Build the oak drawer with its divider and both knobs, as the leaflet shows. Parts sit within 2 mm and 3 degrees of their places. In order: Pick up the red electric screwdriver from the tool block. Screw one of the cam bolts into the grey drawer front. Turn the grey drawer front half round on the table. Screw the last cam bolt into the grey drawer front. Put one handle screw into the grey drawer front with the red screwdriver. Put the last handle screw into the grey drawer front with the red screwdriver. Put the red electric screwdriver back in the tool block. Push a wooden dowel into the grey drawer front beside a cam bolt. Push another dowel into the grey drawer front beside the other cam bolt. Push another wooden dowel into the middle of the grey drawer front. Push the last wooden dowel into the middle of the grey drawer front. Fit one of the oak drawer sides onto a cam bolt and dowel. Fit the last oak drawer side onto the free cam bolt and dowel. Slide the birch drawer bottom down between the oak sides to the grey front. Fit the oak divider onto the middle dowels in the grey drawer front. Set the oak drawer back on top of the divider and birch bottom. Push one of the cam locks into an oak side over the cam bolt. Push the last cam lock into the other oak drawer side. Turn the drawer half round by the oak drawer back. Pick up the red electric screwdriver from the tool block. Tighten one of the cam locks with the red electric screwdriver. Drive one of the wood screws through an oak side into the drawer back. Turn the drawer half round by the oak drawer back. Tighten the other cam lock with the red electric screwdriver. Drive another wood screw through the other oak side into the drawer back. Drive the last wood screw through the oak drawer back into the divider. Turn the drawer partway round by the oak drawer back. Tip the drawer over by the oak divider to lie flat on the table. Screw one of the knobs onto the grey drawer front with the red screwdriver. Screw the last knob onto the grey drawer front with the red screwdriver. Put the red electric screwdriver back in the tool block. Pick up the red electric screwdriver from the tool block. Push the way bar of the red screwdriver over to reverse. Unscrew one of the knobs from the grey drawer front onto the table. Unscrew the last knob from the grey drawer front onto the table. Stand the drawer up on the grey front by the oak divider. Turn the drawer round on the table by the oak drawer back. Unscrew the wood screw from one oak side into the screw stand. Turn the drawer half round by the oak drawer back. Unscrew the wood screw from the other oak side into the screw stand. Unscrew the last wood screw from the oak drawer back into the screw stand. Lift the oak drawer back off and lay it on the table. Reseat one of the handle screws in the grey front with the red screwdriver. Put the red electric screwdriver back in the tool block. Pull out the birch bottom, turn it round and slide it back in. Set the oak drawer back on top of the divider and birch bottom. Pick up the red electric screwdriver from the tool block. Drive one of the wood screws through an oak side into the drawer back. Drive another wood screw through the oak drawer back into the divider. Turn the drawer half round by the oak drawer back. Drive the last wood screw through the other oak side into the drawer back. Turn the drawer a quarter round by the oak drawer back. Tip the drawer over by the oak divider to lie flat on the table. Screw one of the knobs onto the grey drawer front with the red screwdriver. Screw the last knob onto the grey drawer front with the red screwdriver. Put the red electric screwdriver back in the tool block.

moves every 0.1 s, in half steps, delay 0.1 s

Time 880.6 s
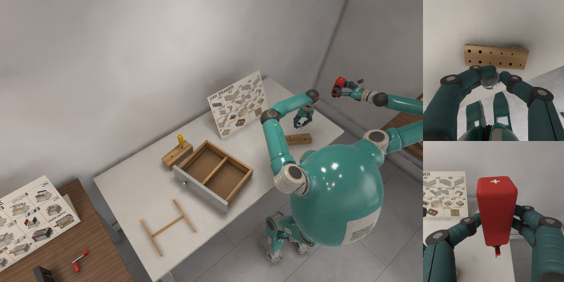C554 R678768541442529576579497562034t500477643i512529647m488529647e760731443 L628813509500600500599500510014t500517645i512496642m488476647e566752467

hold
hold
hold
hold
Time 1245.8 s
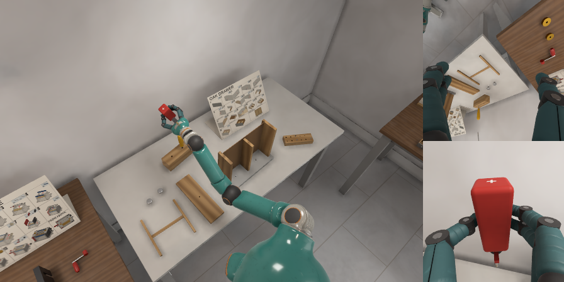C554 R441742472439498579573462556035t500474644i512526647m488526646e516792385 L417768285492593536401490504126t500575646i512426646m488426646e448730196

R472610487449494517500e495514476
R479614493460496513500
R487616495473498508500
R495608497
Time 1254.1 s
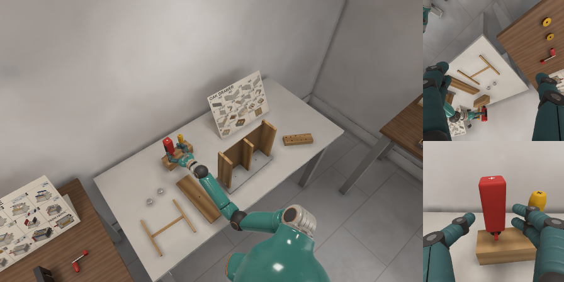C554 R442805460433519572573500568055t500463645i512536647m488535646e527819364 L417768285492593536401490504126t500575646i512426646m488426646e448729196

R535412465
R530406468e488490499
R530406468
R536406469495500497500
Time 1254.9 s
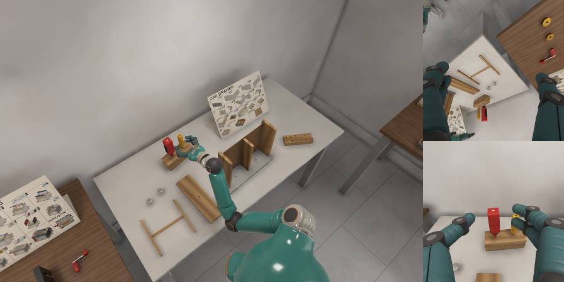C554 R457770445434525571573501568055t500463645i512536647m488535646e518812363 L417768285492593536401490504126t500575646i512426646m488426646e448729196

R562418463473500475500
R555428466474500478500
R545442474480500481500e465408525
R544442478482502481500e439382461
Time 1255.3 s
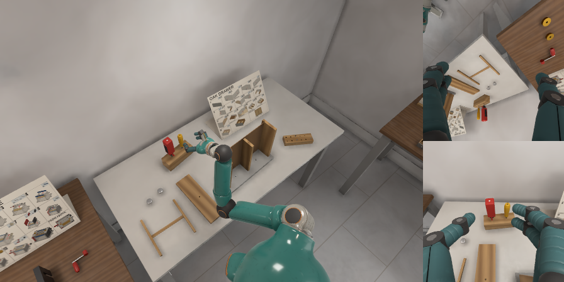C554 R470752437439547564573501568055t500463645i512536647m488535646e509792372 L417768285492593536401490504126t500575646i512426646m488426646e448729196

R545438474480502481500e426346411
R544436463478498478500e444332407
R536450467482498481500e474368436
R527468482489500485500e492418463
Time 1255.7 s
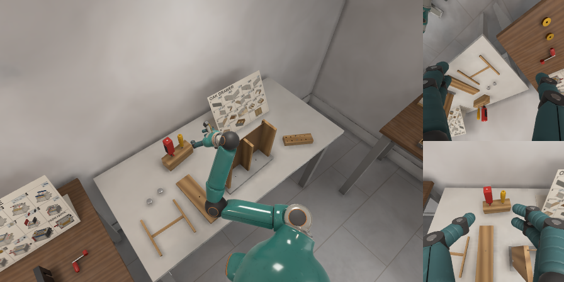C554 R481740432447563556573501568056t500463645i512536647m488535646e497763360 L417768285492593536401490504126t500575646i512426646m488426646e448729196

R514486495e497462485
Re499486494
hold
R500496500500500500500
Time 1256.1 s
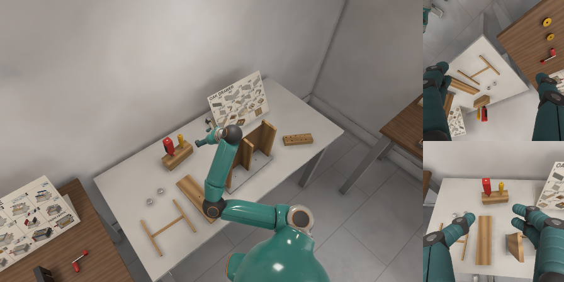C554 R485735428452571551573500568056t500463645i512536647m488535646e496752355 L417768285492593535401490504126t500575646i512426646m488426646e448729196

hold
hold
B501498499
B503495497
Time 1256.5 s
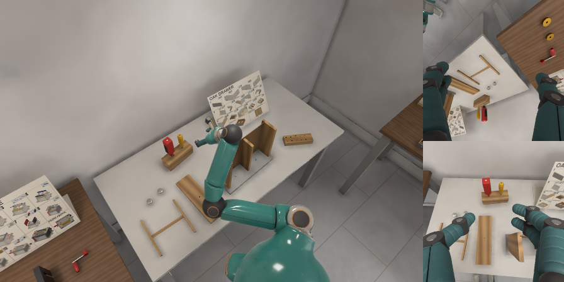C554 R486734428452571551573500568056t500463645i512536647m488535646e496751355 L417768285492593536401490504126t500575646i512426646m488426646e449729196

B505490495
B507486493
B509481491
B511478489
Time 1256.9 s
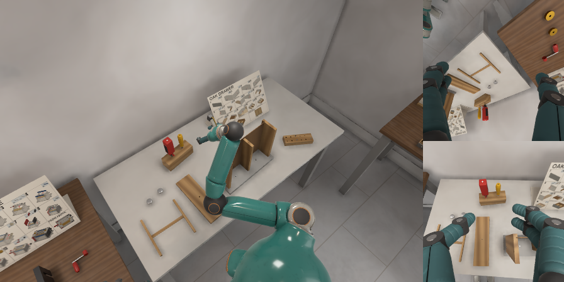C554 R488734433453571552574500567056t500463645i512536647m488535646e497751360 L417768291493593536401490506126t500575646i512426646m488426646e448729202

B513474487
B515471486
B516469484
B517467483
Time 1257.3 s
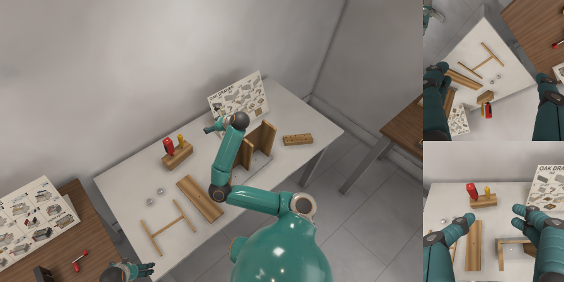C554 R496734447455571554576500564056t500463645i512536647m488535646e503751374 L420768308494593536401490509126t500575646i512426646m488426646e447729218

B518464482
B518463482
B519462481
B519462481
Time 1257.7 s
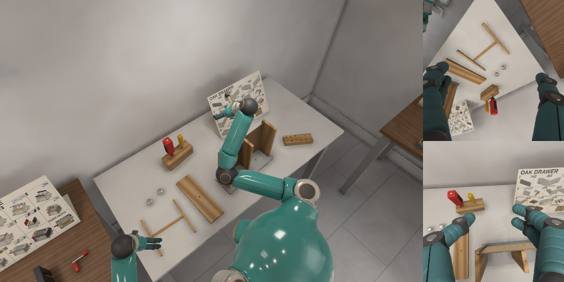C554 R506734464457571556579500561056t500463645i512536647m488535646e511751393 L424768328496593536401490514126t500575646i512426646m488426646e447729240

B519461481
R500500500 B519462481
B519463481
B518464482
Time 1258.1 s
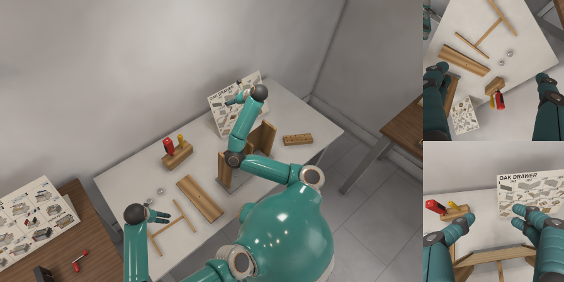C554 R522734487461571558583500556056t500463645i512536647m488535646e521751413 L431768357498593536403490520126t500575646i512426646m488426646e449729264

B517466483
B515469484
B514472485
B513475487
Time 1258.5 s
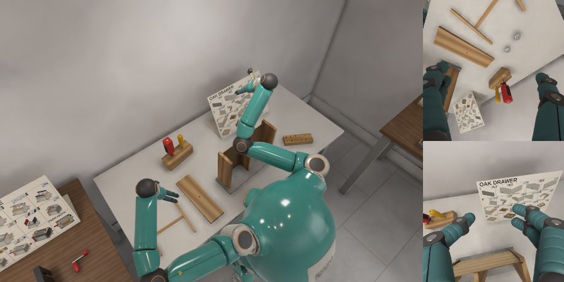C554 R536734504464571560586500551056t500463645i512536647m488535646e530751430 L438768379500593536404490525126t500575646i512426646m488426646e451729285

B511478490
B509482492
B507486493
B505491495
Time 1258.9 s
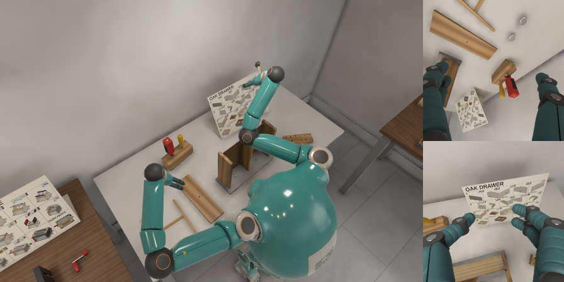C554 R545734516466571561588500548056t500463645i512536647m488535646e537751442 L444768394501593536405490528126t500575646i512426646m488426646e453729299

B503495497
hold
hold
hold
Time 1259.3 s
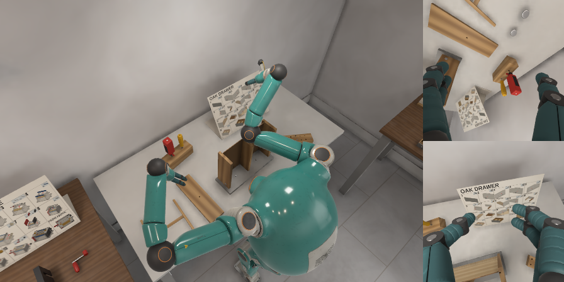C554 R548734518467571562588500547056t500463645i512536647m488535646e539751445 L445768398502593536405490530126t500575646i512426646m488426646e453729304

hold
hold
R508488502504504501500t500503500i500496500m500497500e498488491
R520470503510508500500t500512500i500488500m500488500e494474480
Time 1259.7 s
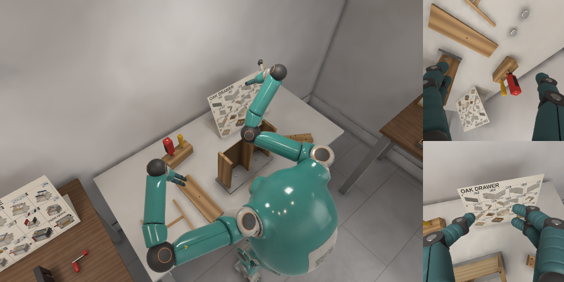C554 R548734518467571562588500547056t500463645i512536647m488535646e539751445 L445768397502593537405490529126t500575646i512426646m488426646e453729303

R536442502520512501500t500512500i500488500e492456471
R552424504527518500500t500511500i500489500m500489500e494446466
R562410506533524500500t500511497i500491498m500491498e499454479
R566402507535526500500t500503500i500497500m500498500
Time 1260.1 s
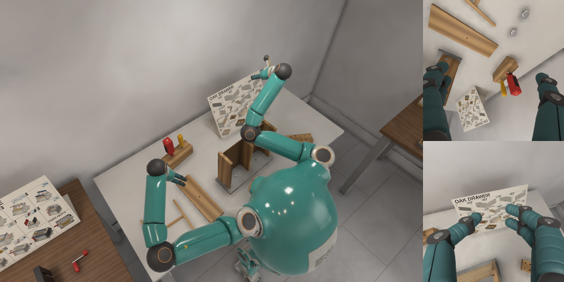C554 R556723519472562573592495539033t500475646i512525647m488524647e538743439 L445768397502593536405490529126t500575646i512426646m488426646e453729303

R566404509535526500500t500512496i500490497m500491497
R568398510537524500500t500522491i500482494m500483494
R566402509537524500500t500497501i500501501m500501501
R566400507537526500500
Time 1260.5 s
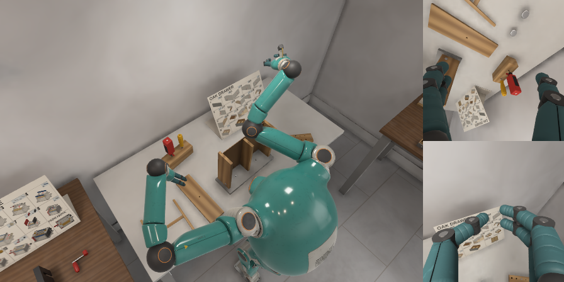C554 R571701521488541591597488519008t500489641i512514644m488514644e540737441 L445768398502593537405490529126t500575646i512426646m488426646e453729303

R564404501535524500500
R562408490535524500500i500505501
R558412471537524500500
R555414451537524500500
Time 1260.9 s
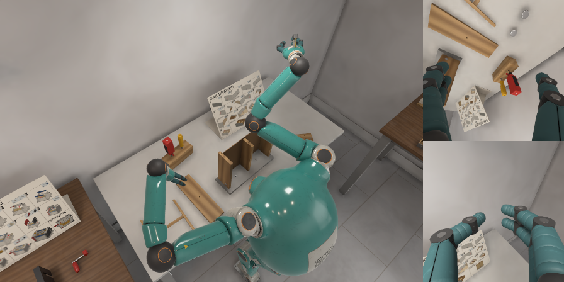C554 R585680521505516599599486497024t500479645i512520647m488520646e543733446 L445768398502593537405490529126t500575646i512426646m488426646e453729303

R555414441535524500500
R554414437535524498500
R554414437535524498500
R554416437535524498500e511482507
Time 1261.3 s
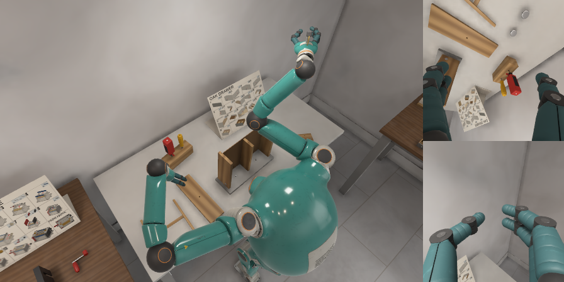C554 R597660509523490597596489476025t500478645i512521647m488521646e545730447 L445768397502593537405490529126t500575646i512426646m488426646e453729303

R553416439535524500500e512482509
R551418438535524500500
R550420438535524498500
R545424430536524496500
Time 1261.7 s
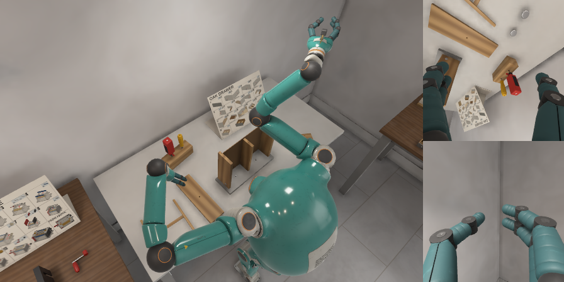C554 R609642495539466586590497457025t500478645i512521647m488521646e548726449 L445768397502593537405490529126t500575646i512426646m488426646e454729303

R532434415536524496500
R519446402536522496500
R511454394536524496500
R508456389536524494500
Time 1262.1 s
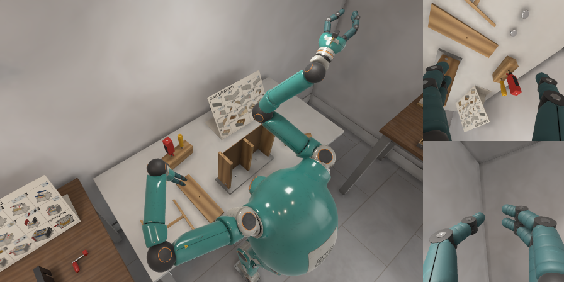C554 R617627477551445566582508443025t500478645i512521647m488521646e550723452 L445768398502593536405490529126t500575646i512426646m488426646e453729303

R507458393534524494500
R507460393534522494500
R507458391536522494500
R508458389536524494500
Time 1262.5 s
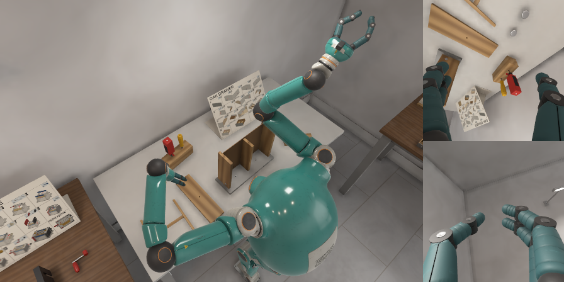C554 R618618455557431543573519434025t500478645i512521647m488521646e552722453 L445768398502593537405490529126t500575646i512426646m488426646e453729303

R501462391536524494500
R495468392537524492500
R479482396535522490500
R464498399533522489500
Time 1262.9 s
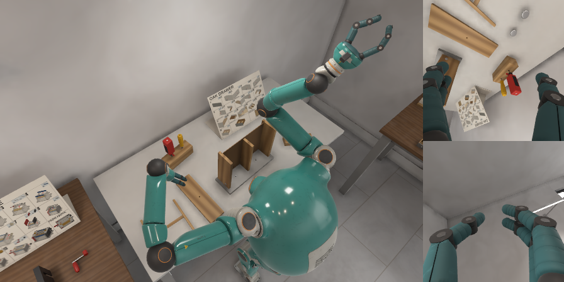C554 R619609427559419509561536429025t500478645i512521647m488521646e556717455 L445768397502593537405490529126t500575646i512426646m488426646e453729303

R450510398535524490500e510508519
R444516398536524488500
R444516398536524486500
R446516397536524488500
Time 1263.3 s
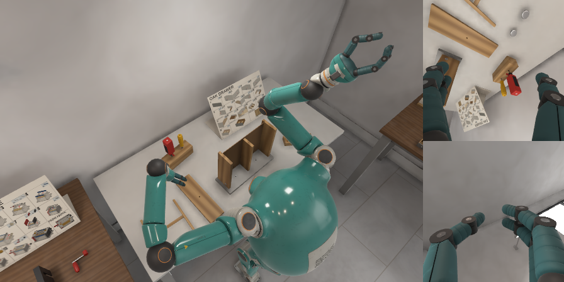C554 R608610405551416479552549431025t500478645i512521647m488521646e558718458 L445768398502593536405490529126t500575646i512426646m488426646e453729303

R446516397536522488500
R442516396536522488500
R442520404534524487500
R438528416532524485500
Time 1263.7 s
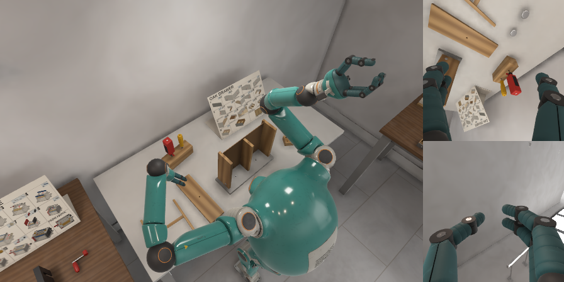C554 R598613384539421453547561436025t500478645i512521647m488521646e559716458 L445768397502593537405490529126t500575646i512426646m488426646e453729303

R429542434533524483500
R420554448531522481500
R412562457531522481500
R411566461531524481500
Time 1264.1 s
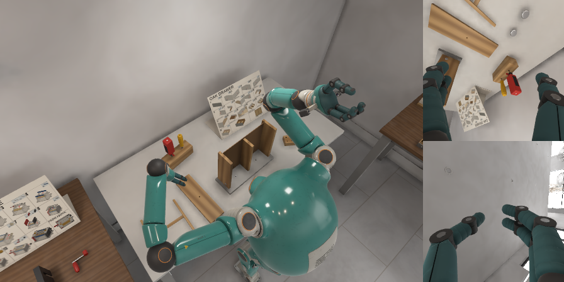C554 R580623366518433428544571445025t500478645i512521647m488521646e563715461 L445768397502593537405490529126t500575646i512426646m488426646e453729303

R409568460531524481500e511506515
R413566461531524481500e511496507
R413564461531524481500
R412564463531522481500
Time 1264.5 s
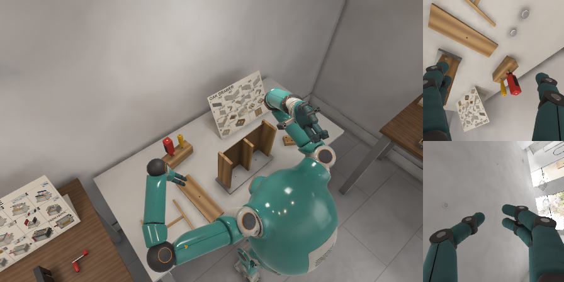C554 R563636358498448415546575453025t500478645i512521647m488521646e564716464 L445767398502593537405490529126t500575646i512426646m488426646e453729303

R416568472530522478500
R417574485528524478500
R422580506528524478500
R429584524526524475500
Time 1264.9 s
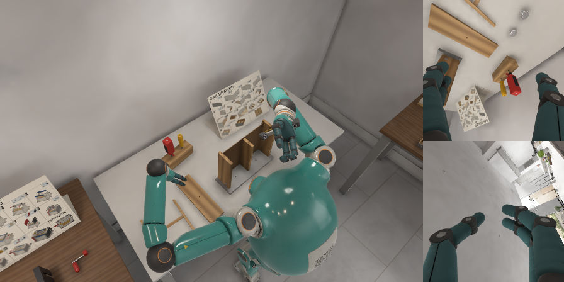C554 R541653351474472407551577463025t500478645i512521647m488521646e568713464 L445768397502593537405490529126t500575646i512426646m488426646e453729303

R430586535524524475500
R432584537524522475500
R432586535524522475500
R430588535524522475500
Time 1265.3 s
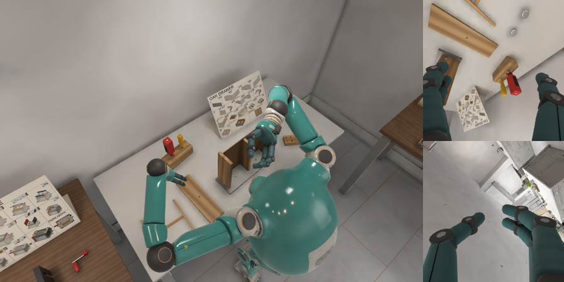C554 R525672358456496410559574467025t500478645i512521647m488521646e573715469 L445768398502593537405490529126t500575646i512426646m488426646e453729303

R432588537524524475500e505500503
R434584536524522477500e500500500
R458552523516514485500e504494499
Re503492497
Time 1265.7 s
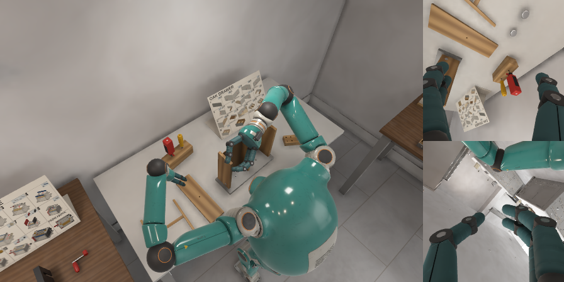C554 R510691366443520420567568469025t500478645i512521647m488521646e574715471 L445768398502593537405490529126t500575646i512426646m488426646e453729303

hold
hold
hold
hold
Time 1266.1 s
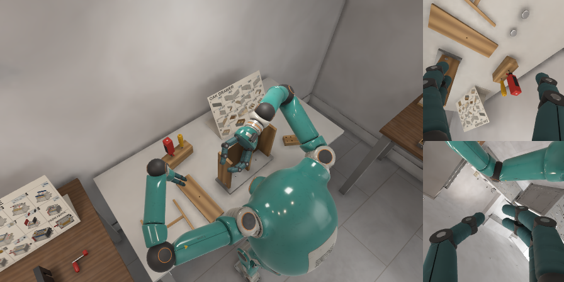C554 R508694367442524422568567470025t500478645i512521647m488521646e574714470 L445768398502593536405490529126t500575646i512426646m488426646e453729303

R480538522509510488500
R462574547518520477500
R466586568521522472500
R480584575519522472500
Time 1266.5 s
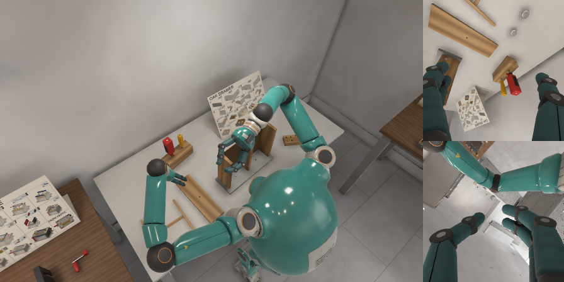C554 R506699370440530426570564469025t500478645i512521647m488521646e576714471 L445768397502593537405490529126t500575646i512426646m488426646e453729303

R489584582517524471500
R491582584517524469500
R490584586519524470500
R488586586519524470500
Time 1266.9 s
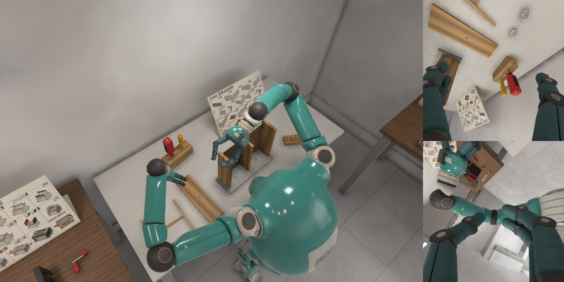C554 R501720389438555444578551464025t500478645i512521647m488521646e582715475 L445768398502593537405490529126t500575646i512426646m488426646e453729303

R489584584519522470500
R493584585517522469500
R503578583517524469500
R515572584516524469500
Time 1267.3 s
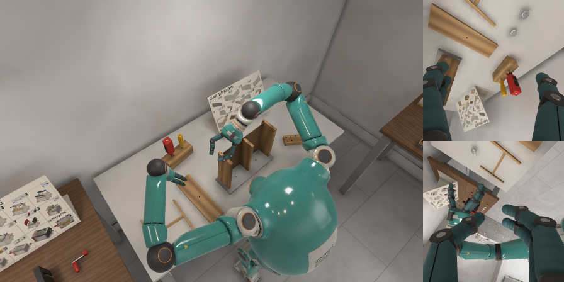C554 R499738408444574463581539456025t500478645i512521647m488521646e585717477 L445768397502593537405490529126t500575646i512426646m488426646e453729303

R534566584514524468500
R548564585512524466500
R556560585513524464500
R558558585513524464500
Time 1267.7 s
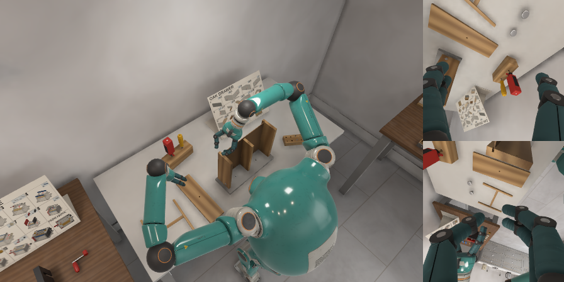C554 R506754427459589480580524445025t500478645i512521647m488521646e590718480 L445768397502593537405490529126t500575646i512426646m488426646e453729303

R558560585513524464500
R558560585513522464500
R555556583512522466500e521508509
R550552575509520469500e515506506
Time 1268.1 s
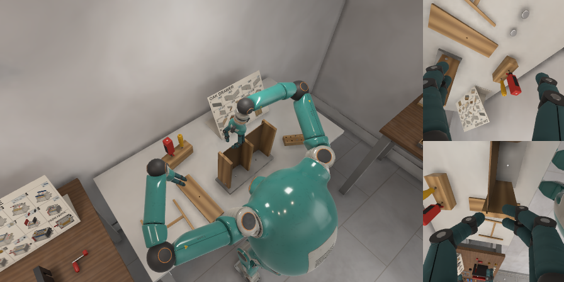C554 R518765443479597492574511434025t500478645i512521647m488521646e596720483 L445768397502593537405490529126t500575646i512426646m488426646e453729303

R536538556507516477500
R523526534506510485500
R511512515
hold
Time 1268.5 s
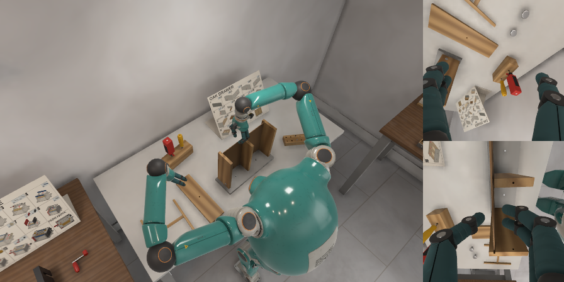C554 R528775458499600499566500425025t500478645i512521647m488521646e598722484 L445768398502593536405490529126t500575646i512426646m488426646e454729303

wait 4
R498500500
hold
hold
hold
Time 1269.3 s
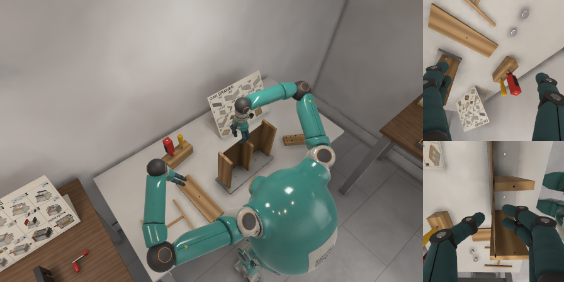C554 R529776459500600500566500424025t500478645i512521647m488521646e598722484 L445768398502593537405490529126t500575646i512426646m488426646e454729303

R500508500
R500520500500502498500
R500532502
R500536502
R500536500
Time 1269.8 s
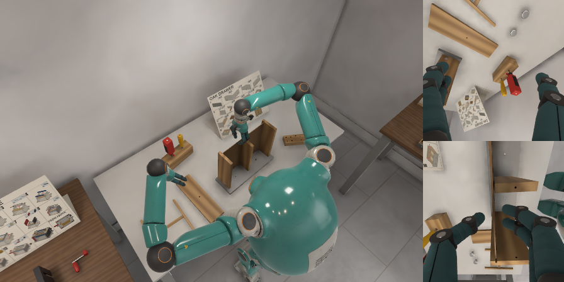C554 R529779459500600500565500424025t500478645i512521647m488521646e598724485 L445768397502593537405490529126t500575646i512426646m488426646e454729303

R500534498
R500526500
R500520500
hold
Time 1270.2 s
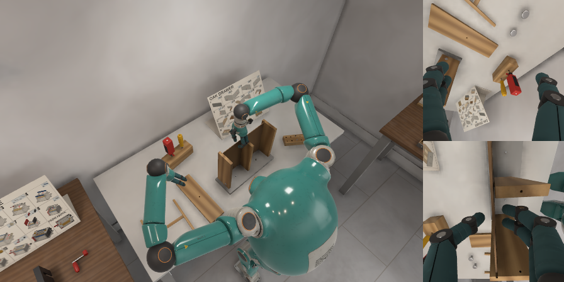C554 R528787459501600500565500424025t500478645i512521647m488521646e597727486 L445768398502593537405490529126t500575646i512426646m488426646e454729303

hold
hold
Rt500504500i500495500m500495500
hold
Rt500504500i500495500m500495500
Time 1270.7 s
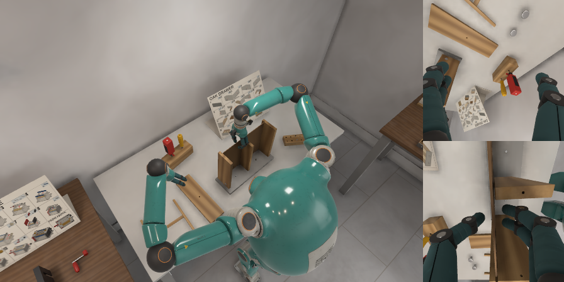C554 R528788459501600500565500424024t500479645i512520647m488520647e597728486 L445768397502593537405490529126t500575646i512426646m488426646e454729303

Rt500504500i500495500m500495500
Rt500504500i500495500m500495500
Rt500504500i500495500m500495500
Rt500504500i500495500m500495500
